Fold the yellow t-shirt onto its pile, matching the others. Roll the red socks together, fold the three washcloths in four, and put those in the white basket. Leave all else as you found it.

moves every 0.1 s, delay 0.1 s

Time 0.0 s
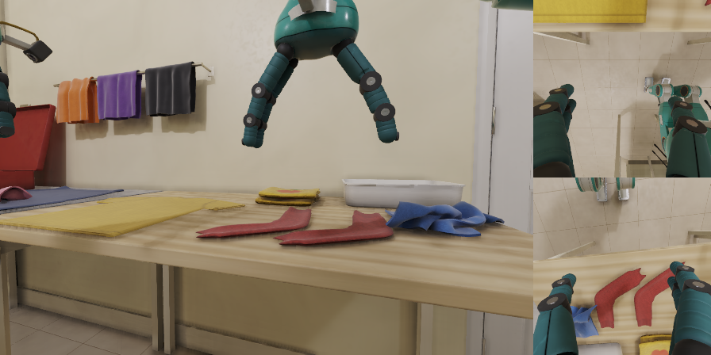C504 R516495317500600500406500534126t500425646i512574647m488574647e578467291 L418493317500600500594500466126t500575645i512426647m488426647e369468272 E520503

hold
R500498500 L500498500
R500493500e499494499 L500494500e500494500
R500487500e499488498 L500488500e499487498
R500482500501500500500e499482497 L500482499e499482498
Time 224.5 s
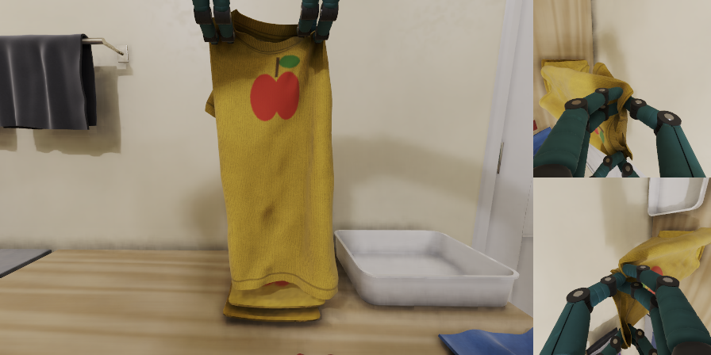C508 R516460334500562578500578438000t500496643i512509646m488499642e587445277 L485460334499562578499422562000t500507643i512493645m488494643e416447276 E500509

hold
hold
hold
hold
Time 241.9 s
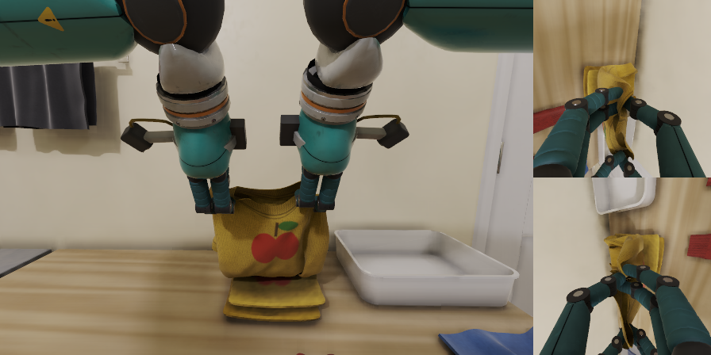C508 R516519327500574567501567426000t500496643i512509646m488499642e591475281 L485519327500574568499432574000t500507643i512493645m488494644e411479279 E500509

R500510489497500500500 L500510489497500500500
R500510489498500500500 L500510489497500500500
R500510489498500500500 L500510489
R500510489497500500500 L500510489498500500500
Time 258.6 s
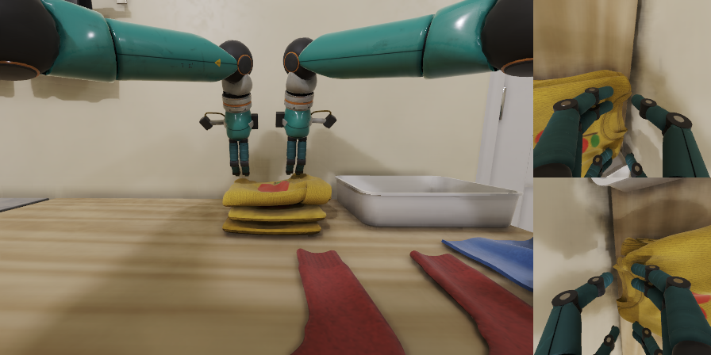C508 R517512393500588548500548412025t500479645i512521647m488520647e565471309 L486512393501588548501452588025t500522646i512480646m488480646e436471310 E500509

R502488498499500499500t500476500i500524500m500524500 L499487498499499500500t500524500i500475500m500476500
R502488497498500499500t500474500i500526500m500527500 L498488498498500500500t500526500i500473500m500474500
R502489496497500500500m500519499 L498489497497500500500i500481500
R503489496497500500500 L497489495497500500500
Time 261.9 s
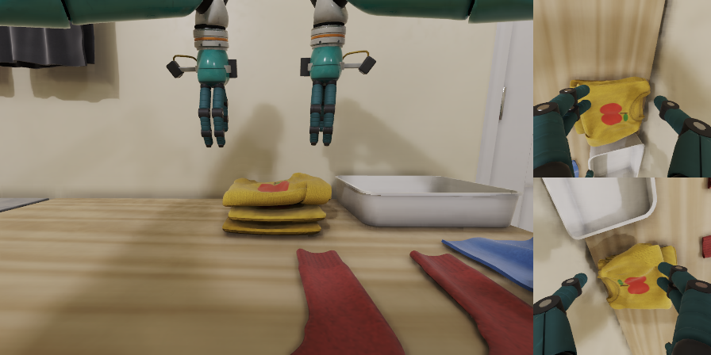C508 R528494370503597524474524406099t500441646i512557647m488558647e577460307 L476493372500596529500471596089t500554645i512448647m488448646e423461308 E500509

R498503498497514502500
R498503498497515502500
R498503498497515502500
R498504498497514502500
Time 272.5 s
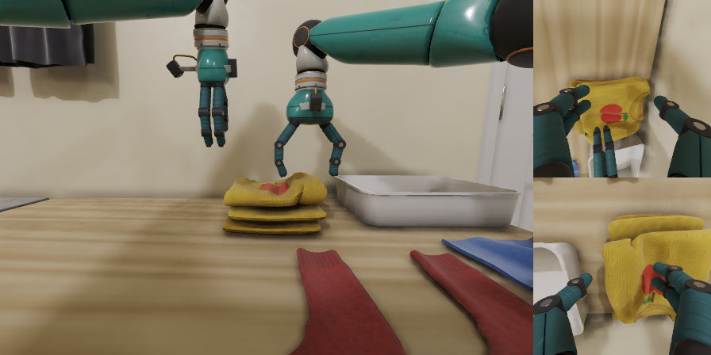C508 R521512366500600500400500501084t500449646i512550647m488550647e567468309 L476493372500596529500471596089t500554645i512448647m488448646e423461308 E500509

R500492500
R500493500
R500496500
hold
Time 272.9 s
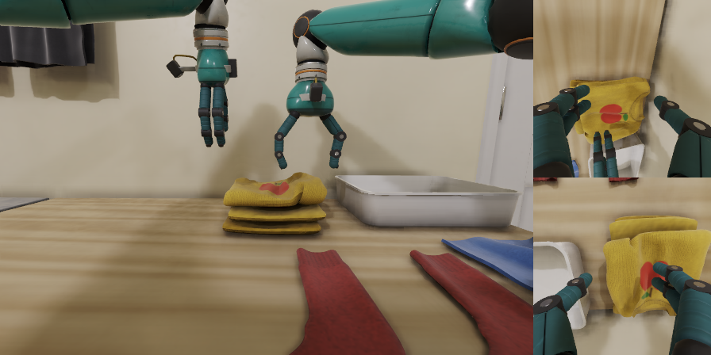C508 R521508366500600500400500501084t500449646i512550647m488550647e566466309 L476493372500596529500471596089t500554645i512448647m488448646e423461308 E500509

hold
R500498500501495500500
R501496500501490500500
R501495501501488500500
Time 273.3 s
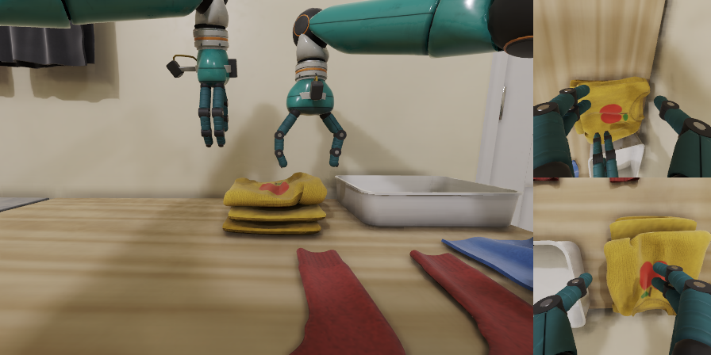C508 R521508366500600500400500498084t500449646i512550647m488550647e567466309 L476493372500596529500471596089t500554645i512448647m488448646e423461308 E500509

R501495501501487500500
R501495501501487500500
R501495502500487500500
R501495502500487499500
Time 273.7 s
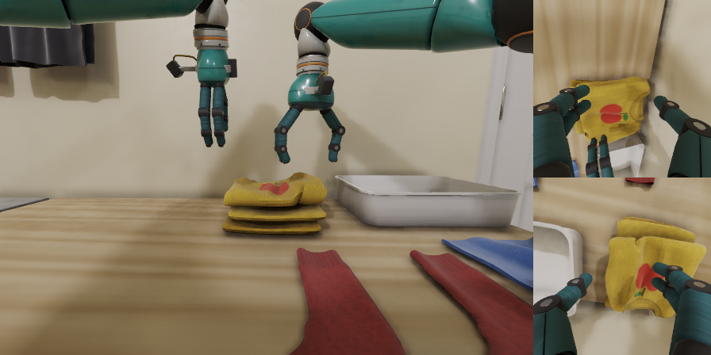C508 R521506366500600502402500479084t500449646i512550647m488550647e567465309 L476493372500596529500471596089t500554645i512448647m488448646e423461308 E500509

R501495502501487499500
R501496502501487500500
R502496503501487500500
R502497503501487500500
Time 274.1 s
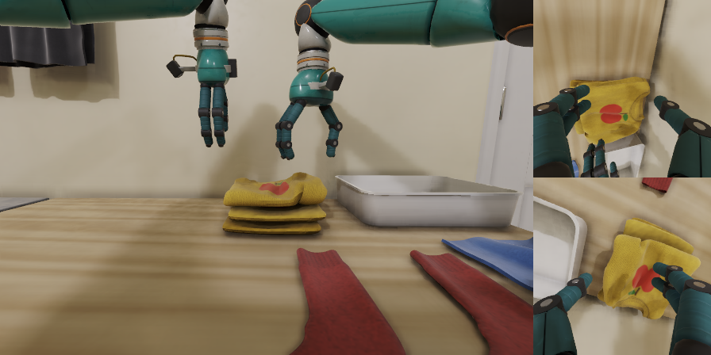C508 R522504367500600502409501459084t500449646i512550647m488550647e566463309 L476493372500596529500471596089t500554645i512448647m488448646e423461308 E500509

R501497503501487500500
R501498503501487499500
R501498503501487499500
R500498502501487500500e502495499
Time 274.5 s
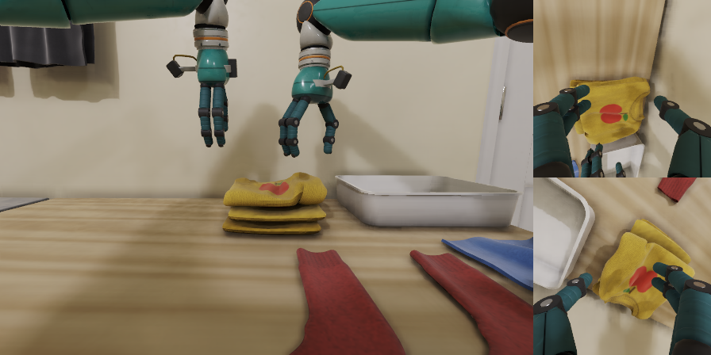C508 R523502369500600504420503440084t500449646i512550647m488550647e566462309 L476493372500596529500471596089t500554645i512448647m488448646e423461308 E500509

R500499502501487500500
R501499502501487499500
R500500502501486499500
R500500502501485499500
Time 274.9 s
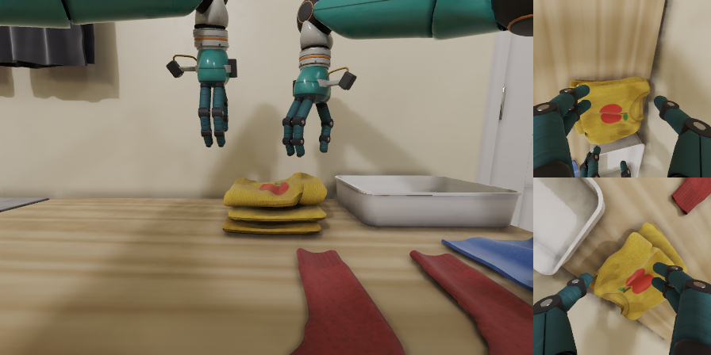C508 R523502370500600505432504427084t500449646i512550647m488550647e566461309 L476493372500596529500471596089t500554645i512448647m488448646e423461308 E500509

R500501502501485499500
R500501502501485499500
R500501501501485499500
R500501501501486499500
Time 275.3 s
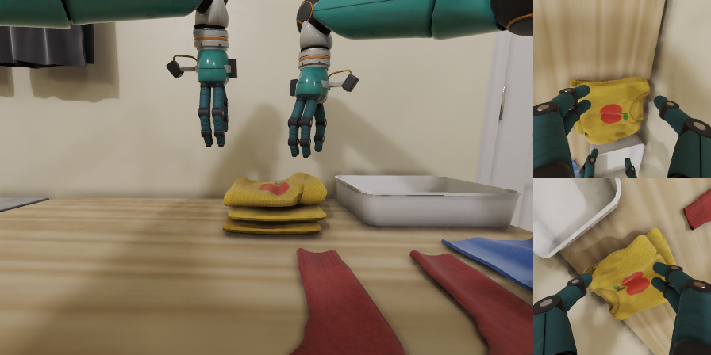C508 R523502370500600506451506413084t500449646i512550647m488550647e566461309 L476493372500596529500471596089t500554645i512448647m488448646e423461308 E500509

R500501502501486499500
R500502502501486499500
R500502501501487499500
R501502501501489499500
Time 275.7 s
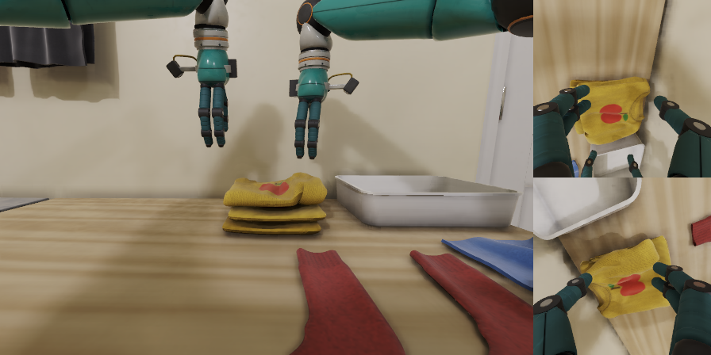C508 R523503371500600508473508404084t500449646i512550647m488550647e567462309 L476493372500596529500471596089t500554645i512448647m488448646e423461308 E500509

R500502501501490499500
R500502501501491499500
R500501501501492500500
R500501501501493500500
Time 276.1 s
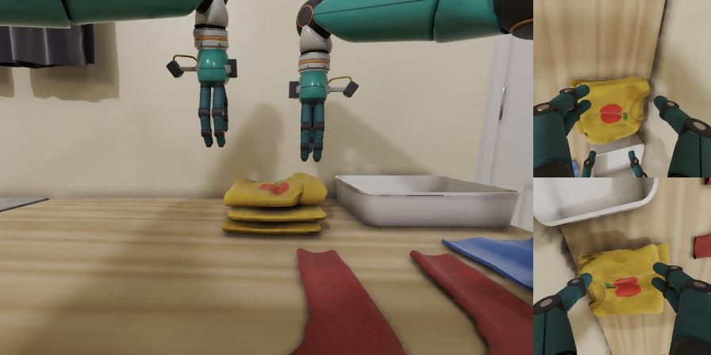C508 R523503372500600509487509401084t500449646i512550647m488550647e567462309 L476493372500596529500471596089t500554645i512448647m488448646e423461308 E500509

R500502500500494499500
R500502500500495499500
R500501500500496500500
R500500500500497500500
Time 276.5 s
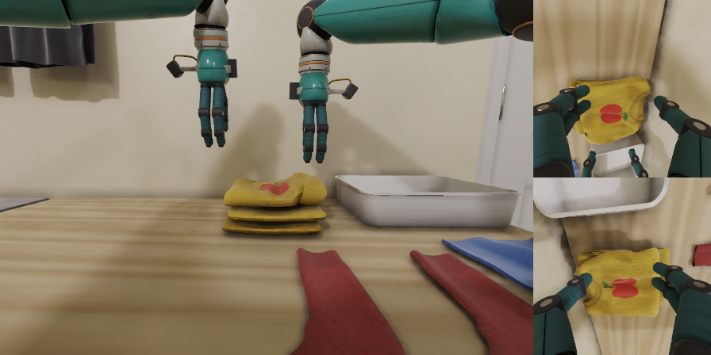C508 R523504372500600510497510401084t500449646i512550647m488550647e568462309 L476493372500596529500471596089t500554645i512448647m488448646e423461308 E500509

R500500500500498500500
hold
hold
R500501501t500497500i500503500m500503500 L502500501499500500500
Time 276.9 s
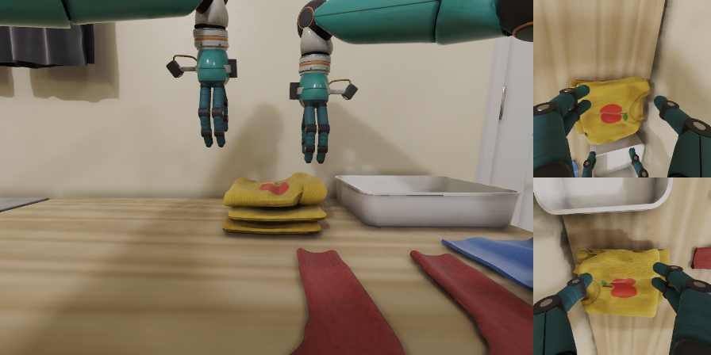C508 R523504372500600510500510400084t500449646i512550647m488550647e568462309 L476493372500596529500471596089t500554645i512448647m488448646e423461308 E500509

R499501502 L504500501
R498501502499500500500 L507501502497500500500
R498501503498500500500 L509502504496500500500
R499503503498500500500 L511504504495500500500
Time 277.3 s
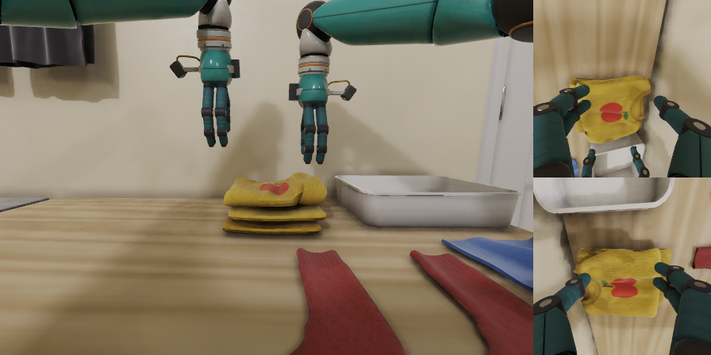C508 R522505373500600509500509400089t500446646i512553647m488553647e565462309 L478493373500597526500474597089t500554645i512448647m488448646e428461309 E500509

R498504503498500500500 L511506504494500500500
R498504504497500500500 L510507504494500500500
R498504504 L509509504495500500500
R498506503498500500500 L509511504495500500500
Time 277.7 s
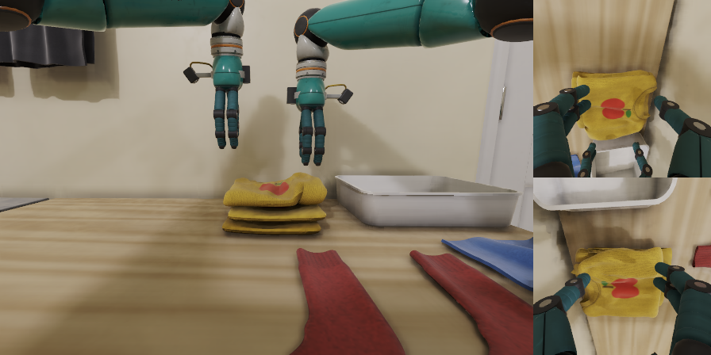C508 R521506374500600505500505400090t500446646i512553647m488553647e560462309 L483496374500598517500483598089t500554645i512448647m488448646e437460310 E500509

R499507502497500500500 L509512503494500500500
R499506501 L507513502494500500500
R500506501498500500500 L505514502495500500500
R500508501 L504514502495500500500
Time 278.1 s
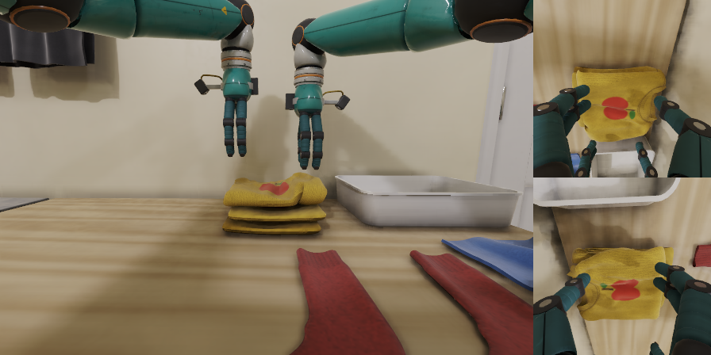C508 R521509375500600501500501400090t500446646i512553647m488553647e556463309 L486502375500600508500492600089t500554645i512448647m488448646e447461309 E500509

R499509501 L503515502494500500500
R500510500 L502517502495500500500
R500511500 L501518501497500500500
R500510501 L500520500
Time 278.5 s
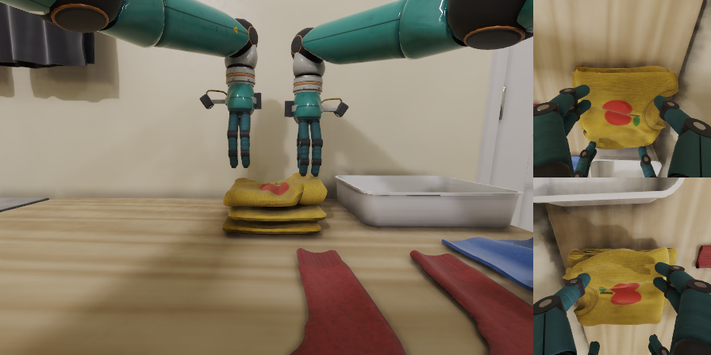C508 R521512375500600500500500400090t500446646i512553647m488553647e556464309 L488508376500600501500499600089t500554645i512448647m488448646e456461308 E500509

R499509500 L499520500
R500507500 L499515501
R501505500 L500510501
hold
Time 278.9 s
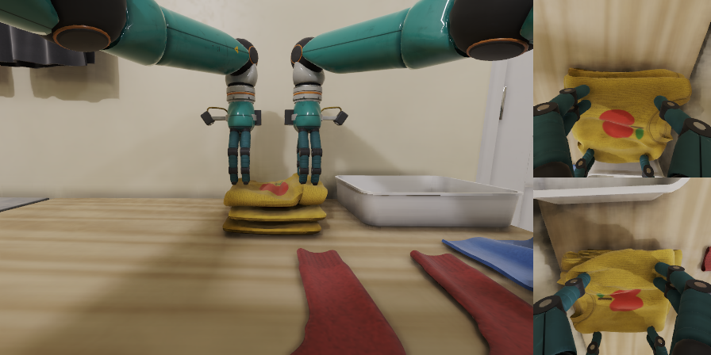C508 R521516375500600500500500400090t500446646i512553647m488553647e557467310 L487516376500600500500500600089t500554645i512448647m488448646e455465309 E500509

hold
hold
L500500500
R500500500 L500501500
R500501500
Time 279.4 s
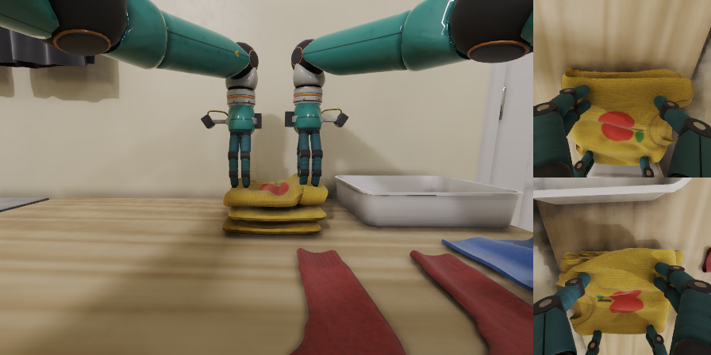C508 R521517375500600500500500400090t500446646i512553647m488553647e557467310 L488517376500600500500500600089t500554645i512448647m488448646e455466309 E500509

R500503500 L500503500
R500505500 L500505500
R500506500 L500506500
R500506500 L500505500
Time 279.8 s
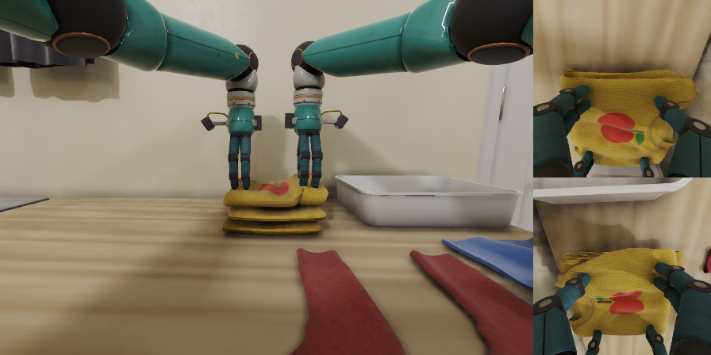C508 R521518375500600500500500400090t500446646i512553647m488553647e557468310 L488518376500600500500500600089t500554645i512448647m488448646e454467309 E500509

R500506500 L500505500
R499506500 L500506500
R499506500500500499500 L500506500
R500506501 L500506500
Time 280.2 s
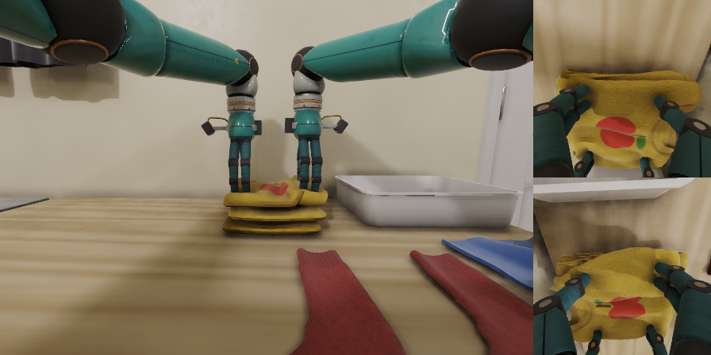C508 R521521375500600500500500400090t500446646i512553647m488553647e557469310 L488521376500600500500500600089t500554645i512448647m488448646e454468309 E500509

R500506501 L499506500
R500507500 L500506500
R501507500i500500499 L500506501
R500500501 L500500501
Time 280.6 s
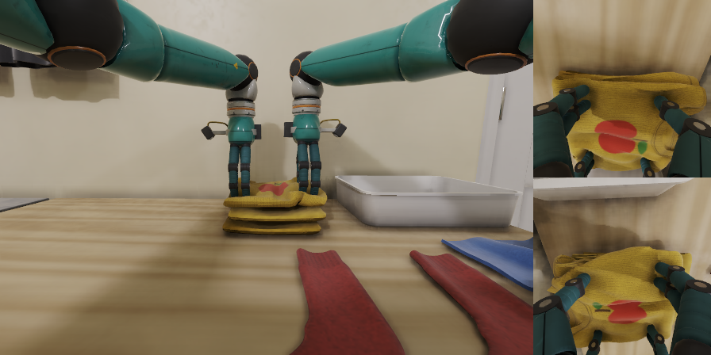C508 R521522375500600500500500400090t500446646i512553647m488553647e556470310 L487522376500600500500500600090t500554645i512447646m488447646e454469309 E500509

R500500501
hold
hold
hold
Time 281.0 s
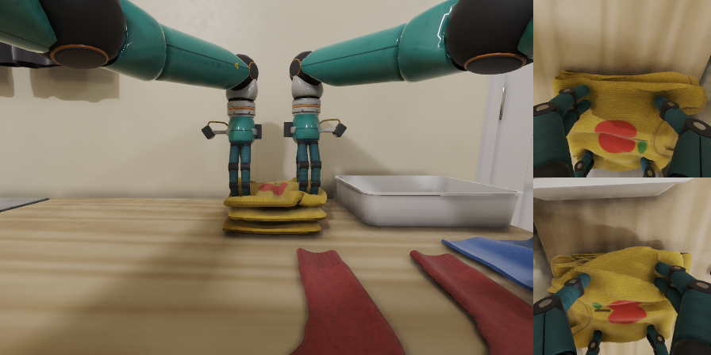C508 R521522375500600500500500400090t500446646i512553646m488553647e556470310 L488522376500600500500500600090t500554645i512447646m488447646e454469309 E500509

hold
Ri500500501
R501501500 Lm500499501
L500502500
R501502500
hold
